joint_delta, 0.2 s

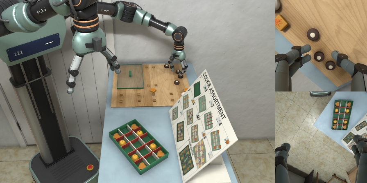R joints 108 -21 9 7 -116 -67, 623 -10 1347, 0 0 -100, 0 100 0, 126, tips 0 -75 146, 12 74 147, -12 74 147. L joints -8 72 65 78 -73 -18, 364 694 922, 4 0 -100, -99 -12 -4, 42, tips 0 30 146, 12 -29 146, -12 -29 146. Torso joints 799. Base. Camera 1119 -284 1741, -59 51 -63, 66 75 0

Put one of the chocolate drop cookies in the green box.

R505500489501506499500i500500500m500500500 L591465361443462391501t500500499i500499500m500500500 B500500500
